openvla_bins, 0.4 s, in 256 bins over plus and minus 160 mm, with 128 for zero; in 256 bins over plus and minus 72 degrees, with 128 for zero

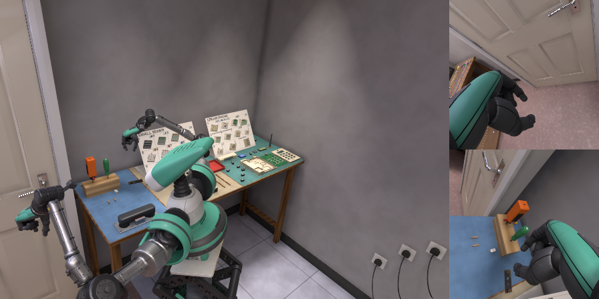R -508 -4 1622, -11 89 44, -99 -10 -3, 13, tips 15 28 124, 15 67 126, 7 44 74, -10 40 66, -21 39 59. L -636 280 1039, -8 89 45, 93 23 -28, 15, tips 15 -26 124, 15 -68 125, 6 -44 74, -9 -40 66, -21 -39 60. Base. Camera 1065, 8 -89 -45

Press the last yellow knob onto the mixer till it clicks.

128 128 128 128 128 128 34 128 128 128 128 128 128 128 128 128 128 128 128 128 128 128 128 128 128 128 128 128 38 128 128 128 128 128 128 128 128 128 128 128 128 128 128 128 131 131 139
